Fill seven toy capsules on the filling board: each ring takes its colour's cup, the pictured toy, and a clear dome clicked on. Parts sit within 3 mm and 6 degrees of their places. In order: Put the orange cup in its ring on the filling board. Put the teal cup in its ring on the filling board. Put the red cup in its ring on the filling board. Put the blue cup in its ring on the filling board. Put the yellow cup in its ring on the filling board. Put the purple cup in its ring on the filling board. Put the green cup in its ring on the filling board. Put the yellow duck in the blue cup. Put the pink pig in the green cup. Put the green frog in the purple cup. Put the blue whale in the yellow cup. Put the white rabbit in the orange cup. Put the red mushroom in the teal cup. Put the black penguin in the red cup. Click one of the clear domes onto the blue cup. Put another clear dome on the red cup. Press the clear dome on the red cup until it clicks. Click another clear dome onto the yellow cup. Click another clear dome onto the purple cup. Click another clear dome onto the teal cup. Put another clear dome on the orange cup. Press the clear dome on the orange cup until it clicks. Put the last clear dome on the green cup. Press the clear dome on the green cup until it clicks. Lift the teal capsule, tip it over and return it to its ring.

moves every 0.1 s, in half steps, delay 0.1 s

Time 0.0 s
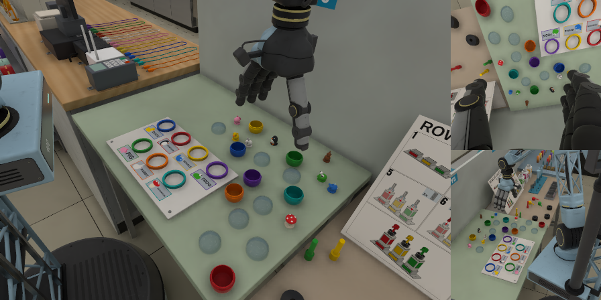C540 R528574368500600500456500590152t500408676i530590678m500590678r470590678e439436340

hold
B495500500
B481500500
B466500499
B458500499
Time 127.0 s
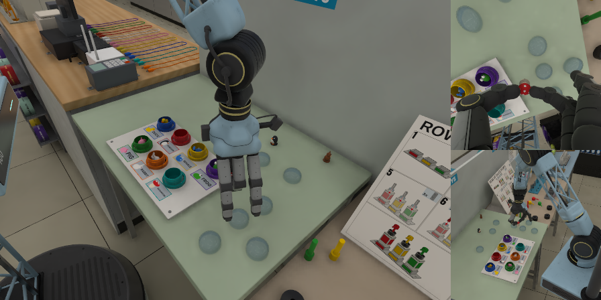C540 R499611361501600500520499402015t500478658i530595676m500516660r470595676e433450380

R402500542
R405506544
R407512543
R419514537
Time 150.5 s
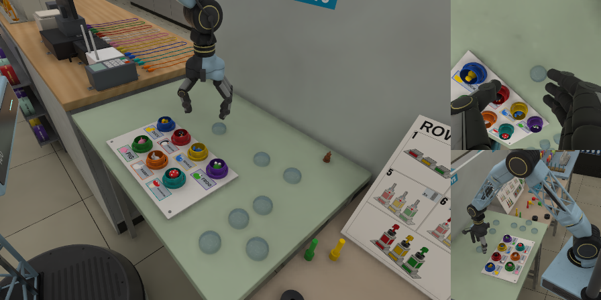C540 R491614435502600500600498495086t500441676i530549678m500550678r470549678e425456403

R531528498t500499500i500499500m500499500r500499500
R516524499t500502500i500497500m500497500r500496500
R510520499t500501500i500499500m500499500r500499500
R504512499t500505500
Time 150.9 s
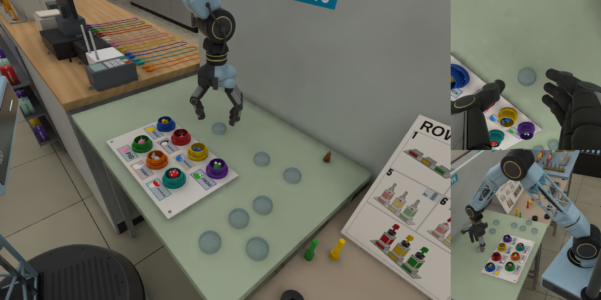C540 R497619435502600499600498495078t500445676i530546678m500547678r470546678e430461405

R500506500t500505500
Rt500501500
Rt500503500i500498500m500498500r500498500
Rt500501500i500501500m500501500r500501500
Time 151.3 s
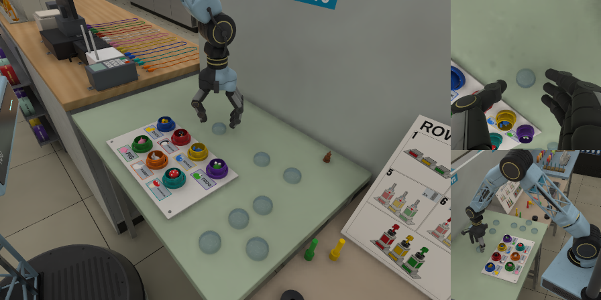C540 R498621435503600500600497495073t500450676i530546678m500546678r470546678e430461405

Rt500502500i500499500m500499500r500499500
R500502500i500498500m500498500r500498500
R500518500t500505500i500494500m500494500r500495500
R499534498t500508500i500491500m500491500r500492500
R499536498t500511500i500490500m500489500r500489500
R499528498t500512500i500489500m500489500r500488500
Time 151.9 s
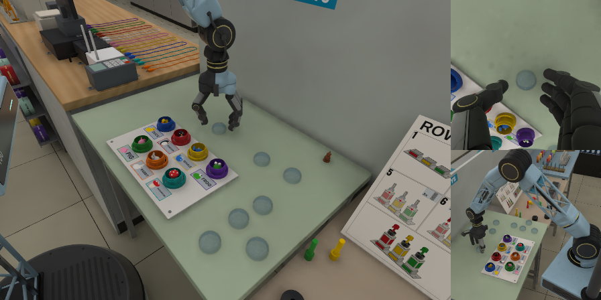C540 R498626435503600499600497495058t500456676i530538678m500538678r470539678e433465407

R500518500t500512500i500489500m500489500r500488500
R500512500t500511500i500495500m500495500r500495500
Rt500501500i500495500m500500499r500495500
Rt500502499i500500499m500497499r500501500
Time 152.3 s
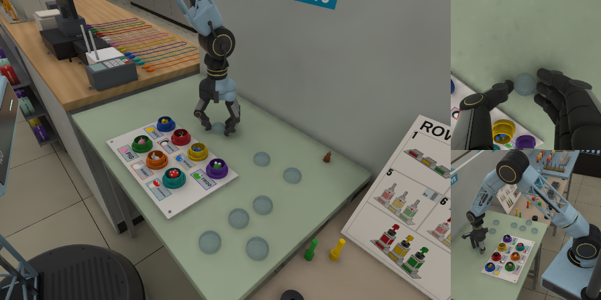C540 R498629435503600500600497495044t500466676i530529678m500532678r470529678e434466408

Rt500504498i500499499m500494498r500499499
Rt500507498i500499499m500493499r500499499
hold
Ri500498500m500493499r500498500
Rt500506499
R500496500m500492499
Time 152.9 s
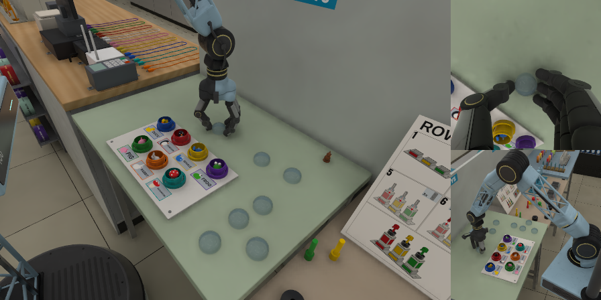C540 R498629435503600500600497495042t500467675i530526677m500532678r470526677e434466408

R500488500t500506499i500499500r500499500
R496472499
R489456499500498500500t500503499m500494499r500501500
R471444501500494500500
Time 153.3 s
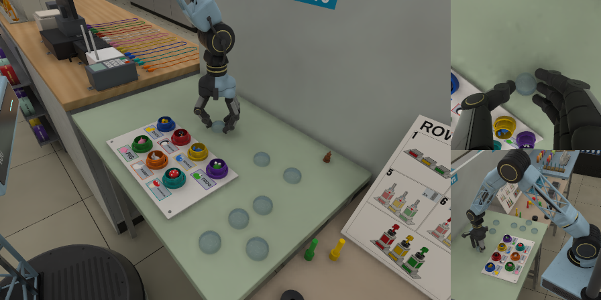C540 R497623435503600500600497495040t500468675i530526677m500531678r470526677e431462406

R450442502500490500500
R431450501500488500500
R419462503500486500500
R413474503498486501500
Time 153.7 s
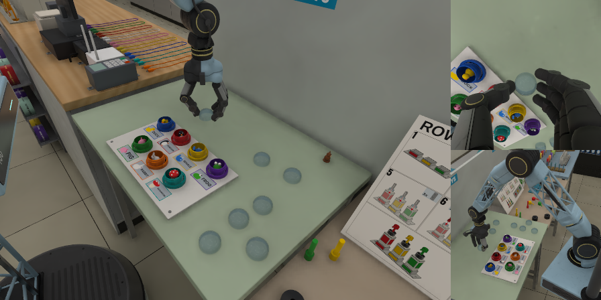C540 R483613435504600501600496504040t500467675i530526677m500531678r470527677e419452401

R408484502498486501500
R408492502501486502500
R410498502501486502500
R421506503499488503500
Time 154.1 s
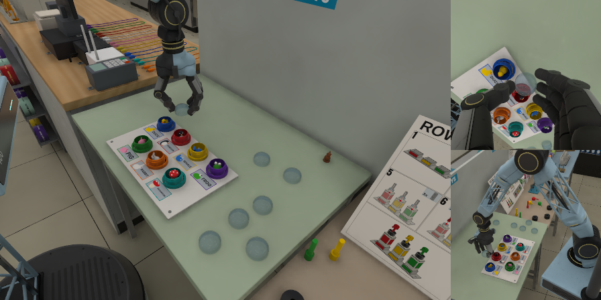C540 R461611436503600501599497516040t500467675i530526677m500531678r470527677e409445398

R436512504498490501500
R458516501500492500500
R475514500
R487512498501498502500
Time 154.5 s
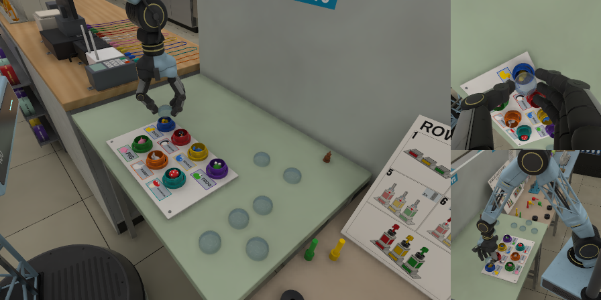C540 R453613436504600501598496520040t500467675i530526677m500531678r470527677e405444400

R494508502
hold
R500500500
Rt500503500m500493498r500499500
hold
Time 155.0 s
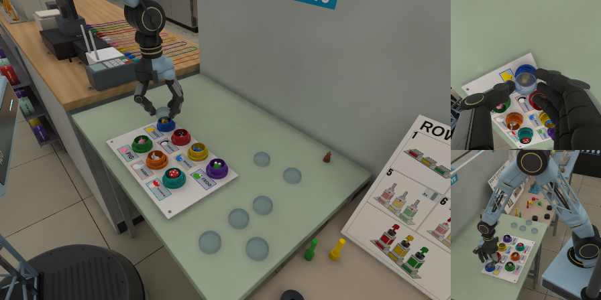C540 R452615436503600501598497521041t500467675i530526677m500531679r470527677e406445400

R500502500
R502512499
R506522498
R504524499
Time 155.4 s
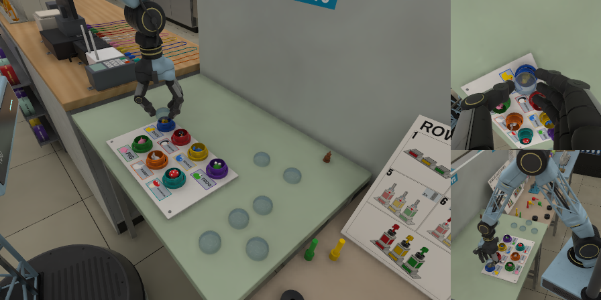C540 R452617436503600501598497521041t500466676i530526677m500531678r470526677e408446401

R502518499
R500514500
R502512499
R500512500t500504499
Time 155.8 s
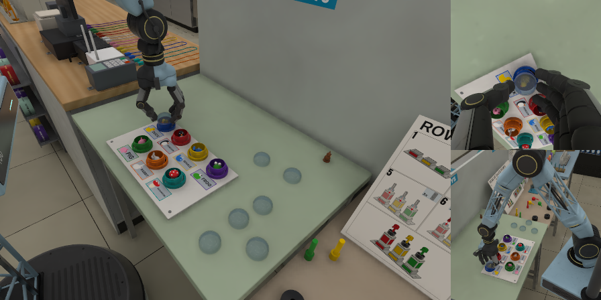C540 R453620436503600501598497521039t500467676i530526677m500529678r470526677e410448403

R499516498
Rt500504499
R500512500t500505499m500496500
hold
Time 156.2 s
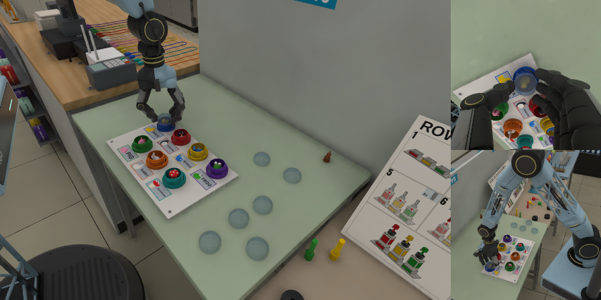C540 R453621436503600501598497521039t500468675i530526677m500530677r470526677e410448403

hold
R502506499t500502500m500497500
R502498499t500499500m500499500
R500498500i500501500m500500499r500501500
R500498500t500499500m500501500
R500494500t500499500i500502500m500501500r500502500
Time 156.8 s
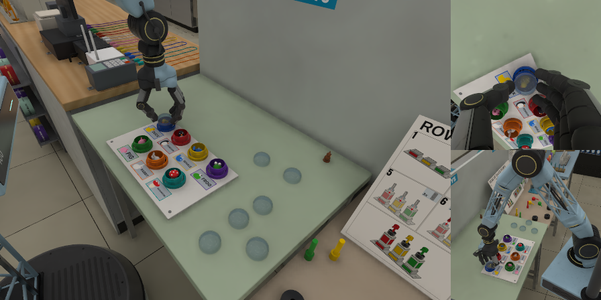C540 R453620436503600501598497521042t500466675i530526677m500531677r470526677e410448403

R500486500t500498500i500502500m500501500r500502500
R499474498t500495500i500506500m500505500r500506500
R503466497t500491500i500512500m500509500r500512500
R516464491t500488501i500515501m500511501r500515501
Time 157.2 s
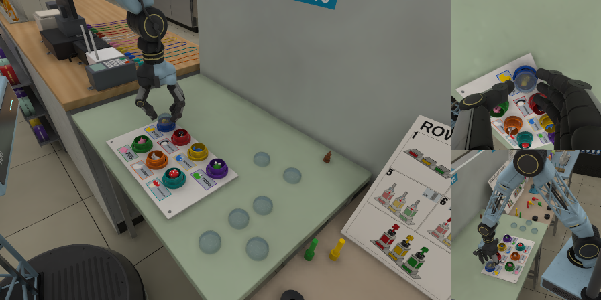C540 R453616436503600501598497521047t500463675i530530677m500534678r470530677e407445400

R536466482t500488501i500514501m500511501r500514501e494486481
R560472470t500492500m500507500e512494479
R578478462t500496500i500505500e532500475
R587486457e542506474
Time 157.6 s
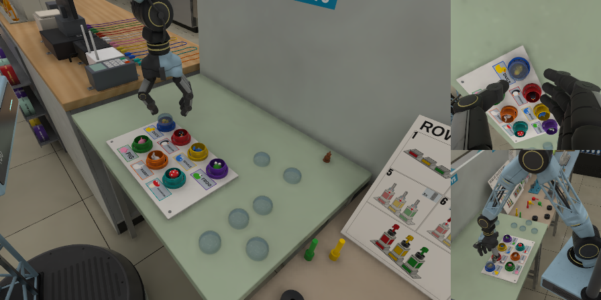C540 R462610431503600501598497521070t500452676i530545678m500545678r470545678e410443395

R588492454e545510477
R588494454e546512481
R588496454e547514483
R588502454e549518482
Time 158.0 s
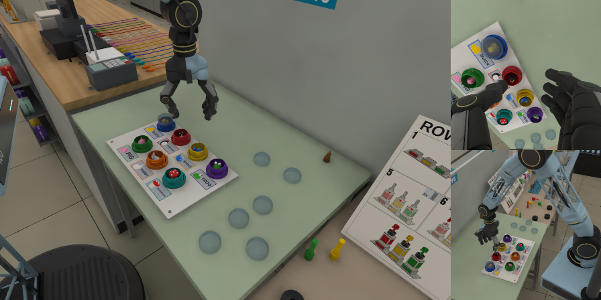C540 R482608422503600501598497521071t500451676i530546678m500546678r470546678e420446390

R589504456e551522481
R587506457e551524483
R587506457e551526483
R586510455e553528483
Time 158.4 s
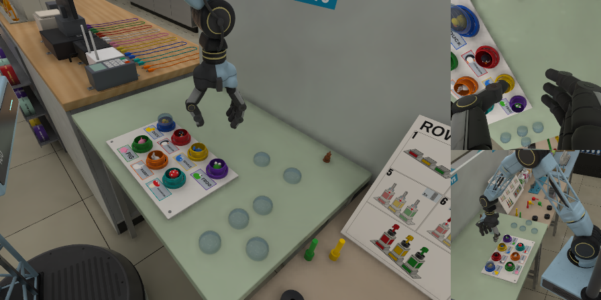C540 R501608412502600501598497521072t500451676i530546678m500546678r470546678e431451386

R588514454499500498500e555532482
R586522455
R581526459
R569530465
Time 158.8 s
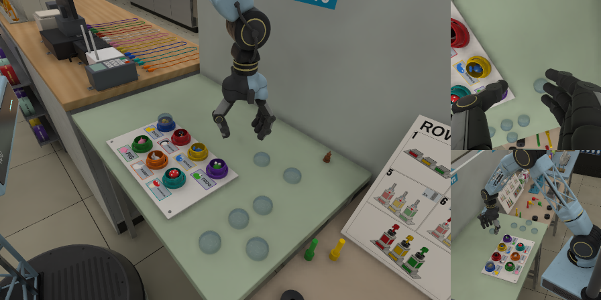C540 R522613402502600501598498521072t500451676i530546678m500546678r470546678e444459383

R553530474
R532530483
R518526490
R507516496
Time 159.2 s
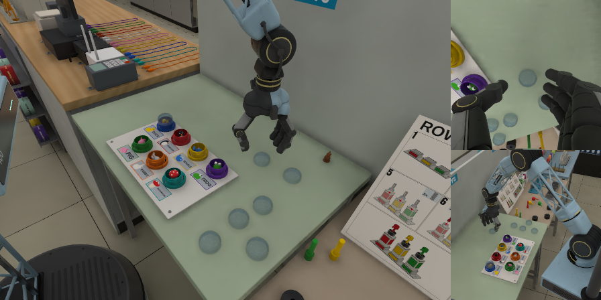C540 R530619398503600501598497521072t500451676i530546678m500546678r470546678e451465381

R500508500
R498504501
hold
hold
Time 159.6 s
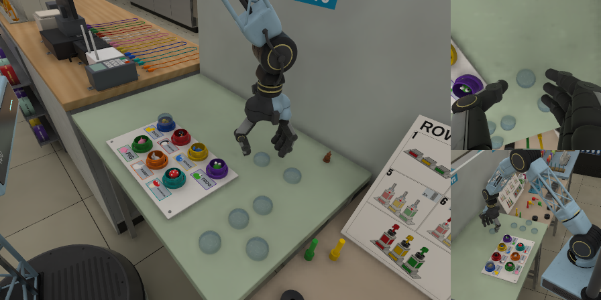C540 R530621398503600501598497521072t500451676i530546678m500546678r470546678e452466382

hold
R499518498t500502500i500498500m500498500r500498500
R501534497t500505500i500495500m500495500r500495500
R502538499t500509500i500491500m500492500r500491500
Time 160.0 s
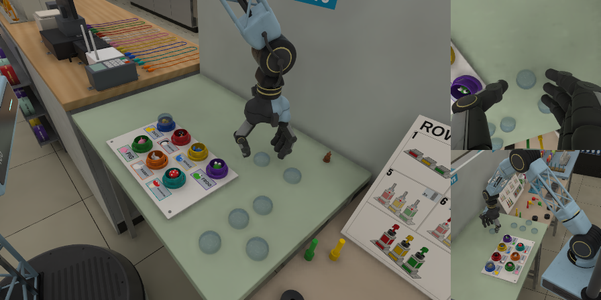C540 R531625397503600501598497521066t500454676i530544678m500543678r470543678e454468382

R500528500t500511500i500489500m500489500r500489500
R497518499t500512500i500489500m500488500r500488500
R500510500t500512500i500488500m500488500r500488500
R500504500t500505500i500495500m500495500r500494500
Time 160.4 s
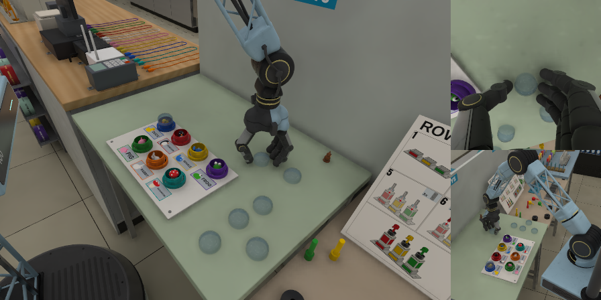C540 R531629397503600501598497521046t500464676i530532678m500533678r470531678e456471382

Rt500499500i500495500m500501500r500496500
Rt500503499i500500499m500497499r500500499
Rt500506498i500499499m500495499r500498499
Rt500509498i500498499m500494499r500497499
hold
R500500500m500493499
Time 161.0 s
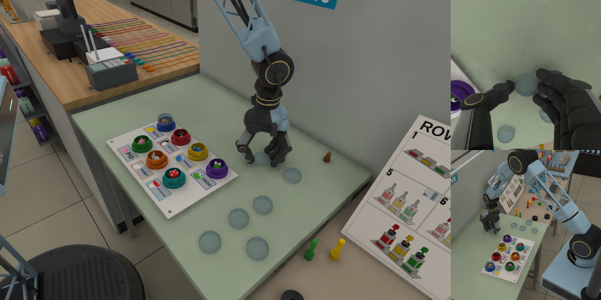C540 R531629397503600501598497521043t500467676i530527677m500534678r470526677e456471382

R500494500i500498500m500492499r500498500
R500486500
R494466502t500506499m500491498
R485448505
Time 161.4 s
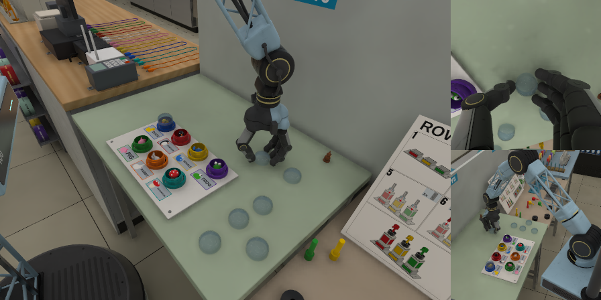C540 R530624398503600501598497521043t500468676i530526677m500534679r470524677e454469382

R462440512
R438440522
R417450529
R407460532t500507499i500499500m500490498r500499500
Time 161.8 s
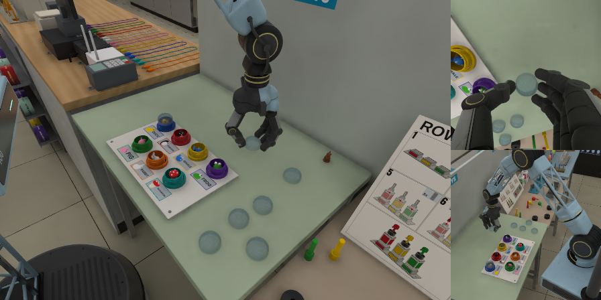C540 R518613402504600501598496521042t500468676i530525677m500534679r470524677e442457382

R404472533
R400480535
R396488536
R399494537
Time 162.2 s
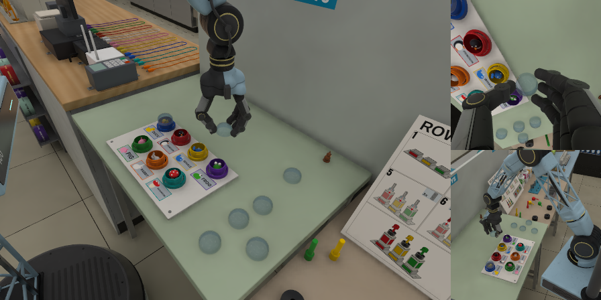C540 R496609409504600501598496521042t500468676i530525677m500534679r470523677e427448385

R399502537t500507498i500499500m500489498r500499500
R400508535
R414512528
R432518522
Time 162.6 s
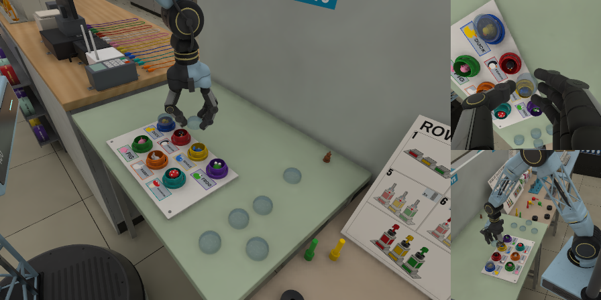C540 R473610417504600500598496521042t500469676i530524677m500534679r470522677e417443388

R454520515
R471520509
R485514505
R495510504
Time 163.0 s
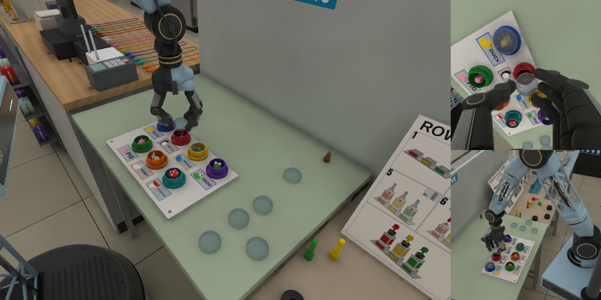C540 R468614419503600500598497521042t500469676i530524677m500534679r470522677e415444391

hold
hold
hold
R499510498
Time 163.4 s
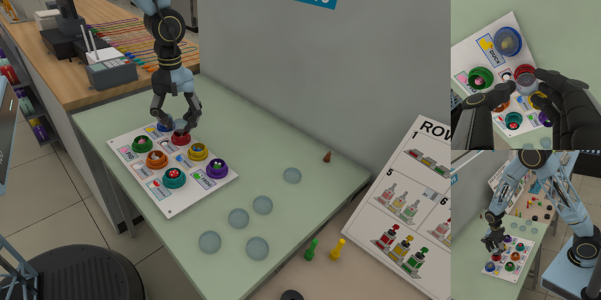C540 R468615419503600501598497521043t500468676i530524677m500534679r470522677e416444392

R497522499
R497524499
R499516498
R499512498
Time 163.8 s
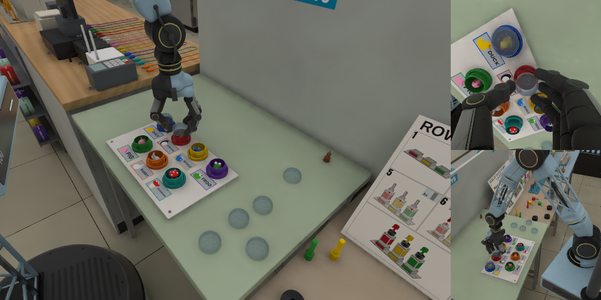C540 R467619418503600501598497521043t500468676i530524677m500535679r470522677e419447393

R500512500m500487497
R500514500
R500512500
R500508500m500489497
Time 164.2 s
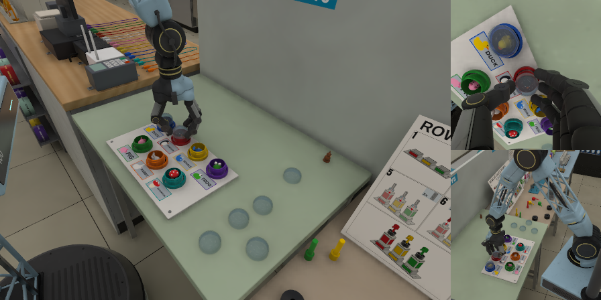C540 R467621419503600501598497521043t500468676i530524677m500534679r470522677e420448394

hold
hold
hold
R500502500t500504499m500494499
R500500500t500499500m500499500
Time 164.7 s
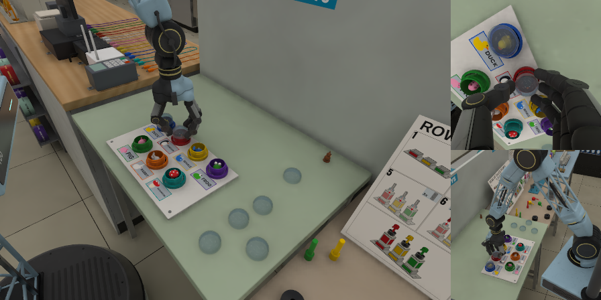C540 R467621419503600501598497521044t500468676i530524677m500535678r470522677e420448394

R500500500i500501500m500501500r500501500
R500498500t500499500
R500492500t500499500i500502500m500501500r500502500
R500486500t500499500i500502500m500501500r500502500
R502472499501500496500t500495500i500506500m500505500r500506500
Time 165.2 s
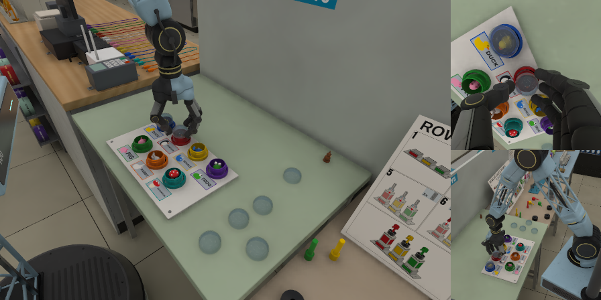C540 R467619419504600501598496521048t500466676i530526677m500537678r470524677e419447394

R506460500501500491500t500492500i500512501m500507500r500513501
R527460506503500489500t500489500i500515501m500510500r500517501
R550470511503500489500t500488500i500515501m500510500r500517501
R555488514i500511500r500512500
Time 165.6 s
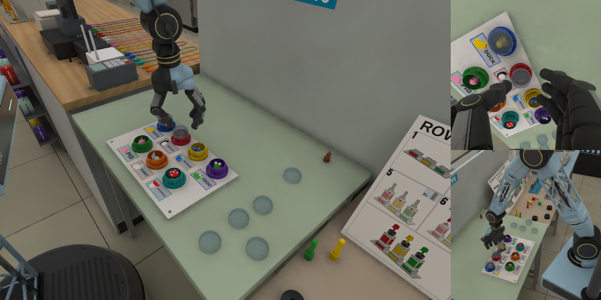C540 R475611420511599502597489520070t500455676i530542678m500548678r470542679e414443391

R544504511t500495500m500503500
R525514507
R511518503m500499500
R502518499m500498500
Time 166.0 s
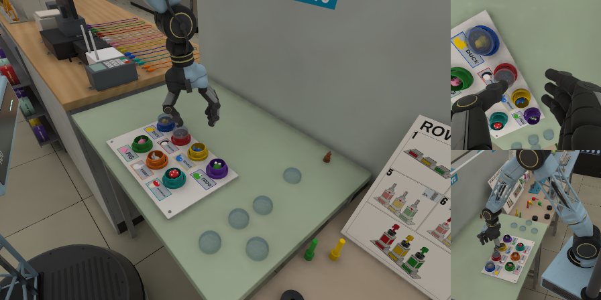C540 R479613422511599502597489521074t500452676i530546678m500549678r470546678e418446393

R502522499m500497500
R502524499
R502526499
hold
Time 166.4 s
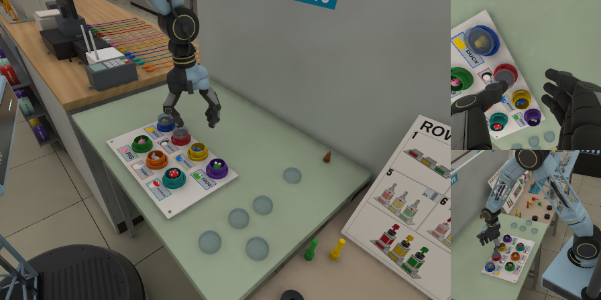C540 R479614422508600502597492521071t500452675i530546678m500547678r470546678e420447393

Rt500498502
hold
hold
R501512497
R501502497
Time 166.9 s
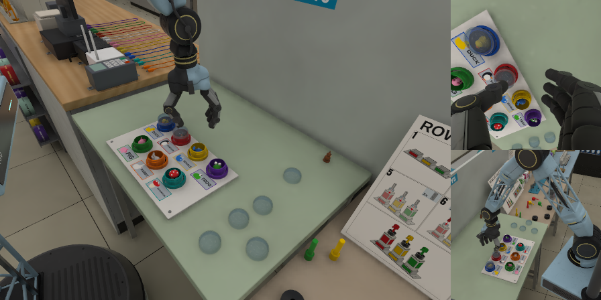C540 R480614422507600502598492521072t500452675i530546678m500547678r470546678e420447393

R499498496t500498502
R499494496
R499484496
R503474497
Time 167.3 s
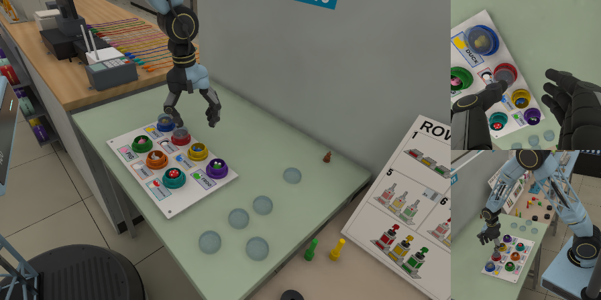C540 R480612421510599502597489520073t500450677i530546678m500547678r470546678e417445392

R518466490t500501499
R537466479
R564472464499500503500
R583480450499500504500
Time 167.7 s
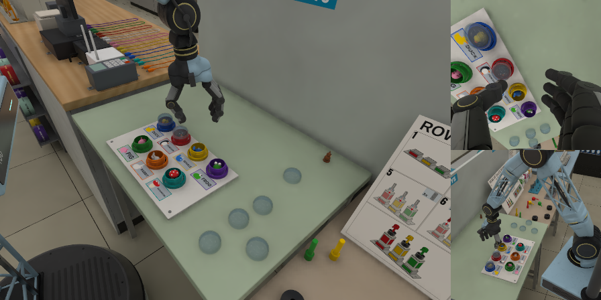C540 R488605417511599502597489521072t500451676i530546678m500547678r470546678e418443387

R593488444499500504500
R593494444
R594498446499500503500
R594502446e556530484
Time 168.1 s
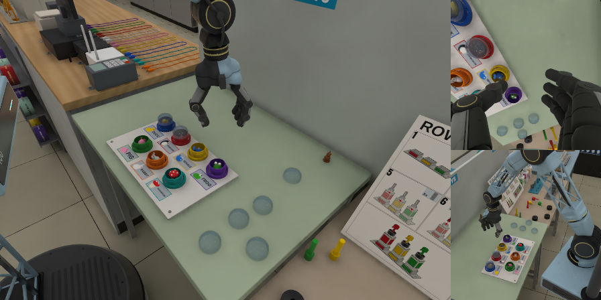C540 R505603406508600502597492521072t500451676i530546678m500547678r470546678e430448381

R593508444499500503500e558534485
R592510447e561538482
R592516447501500502500e563542480
R591522445501502502500e565548479
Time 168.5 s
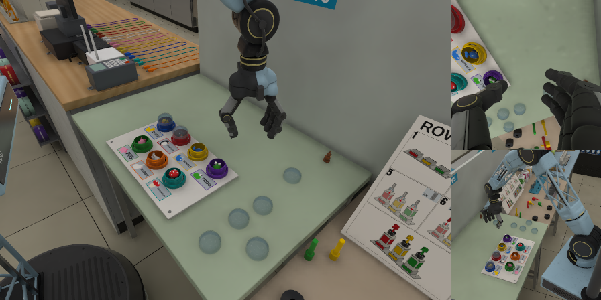C540 R528605393505600501598495521072t500451676i530546678m500547678r470546678e443456377

R590530448499502503500
R583536452
R567542461500500500500
R550542471500500500500
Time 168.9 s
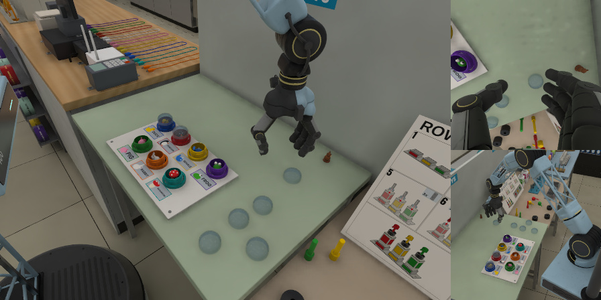C540 R546613383503600501598497520072t500451676i530546678m500547678r470547678e457468373

R530538484
R514532491
R503520497
R500510500
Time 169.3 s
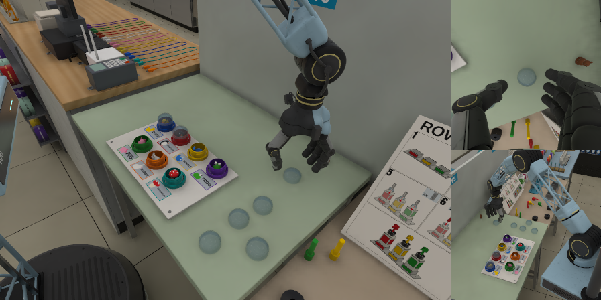C540 R550620381502600500598497520072t500451676i530546678m500547678r470547678e462474373

hold
hold
R500500500
hold
R500504500t500502500i500498500m500498500r500498500
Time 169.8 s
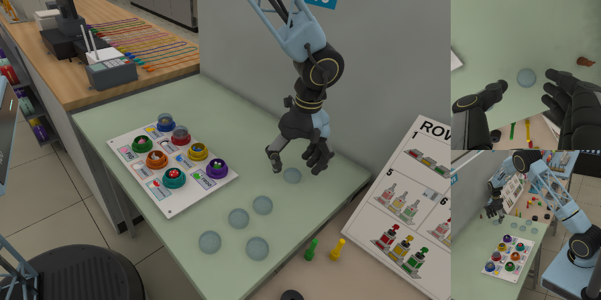C540 R550620381503600501598497520072t500451676i530546678m500547678r470547678e462474373

R500518500t500505500i500495500m500495500r500495500
R502534499t500509500i500492500m500491500r500491500
R502536499t500511500i500489500m500489500r500489500
R502528499t500512500i500488500m500488500r500488500
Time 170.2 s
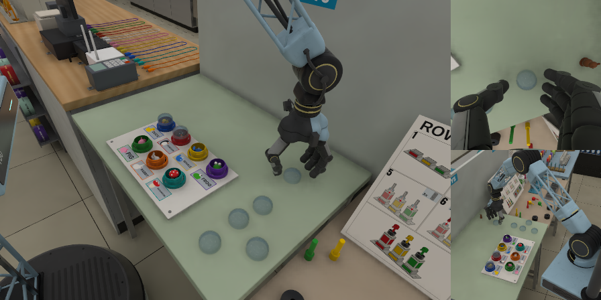C540 R551626381503600500598497520057t500458676i530539678m500539679r470539678e465478373

R499518498t500512500i500488500m500488500r500488500
R499512498t500503500i500499500m500498500r500499500
Rt500505498i500500499m500497499r500499499
hold
